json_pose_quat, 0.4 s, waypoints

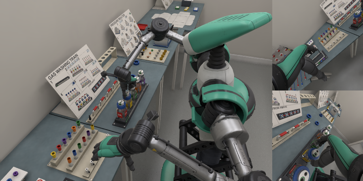R 471 -105 147, -1 1 -100, -1 -100 -1, 63, tips 15 8 124, 24 86 126, 6 86 125, -10 41 63, -22 40 57. L 379 433 299, -1 0 -100, -94 34 1, 96, tips 15 12 123, 21 -106 124, 4 -106 125, -13 -107 122, -28 -104 102. Base. Camera 231 828 908, 15 -77 -62, -98 -18 -2
{"right": {"position": [0.471, -0.105, 0.147], "rotation": [0.003, -1.000, 0.006, 0.003], "gripper": 0.063, "thumb": [0.015, 0.008, 0.124], "index": [0.024, 0.086, 0.126], "middle": [0.006, 0.086, 0.125], "ring": [-0.010, 0.041, 0.063], "little": [-0.022, 0.040, 0.057]}, "left": {"position": [0.379, 0.433, 0.299], "rotation": [0.005, 0.575, -0.818, -0.001], "gripper": 0.096, "thumb": [0.015, 0.012, 0.123], "index": [0.021, -0.106, 0.124], "middle": [0.004, -0.106, 0.125], "ring": [-0.013, -0.107, 0.122], "little": [-0.028, -0.104, 0.102]}, "base": [0.000, 0.000, 0.000]}

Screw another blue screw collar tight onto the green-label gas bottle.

{"right": {"position": [0.500, -0.176, 0.175], "rotation": [0.003, -0.970, -0.244, 0.001], "gripper": 0.064, "thumb": [0.015, 0.007, 0.124], "ring": [-0.010, 0.041, 0.065], "little": [-0.022, 0.040, 0.059]}, "left": {"position": [0.378, 0.433, 0.298]}}
